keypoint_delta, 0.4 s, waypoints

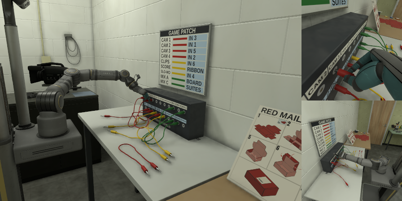R -15 308 1294, 49 81 32, 51 4 -86, 0, tips 14 35 102, 12 54 107, 6 38 53. Base. Camera 459, 0 24 97, 100 -1 0

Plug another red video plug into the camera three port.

R513501510499499502499499502t506534477i515449456m500500500 B500500500
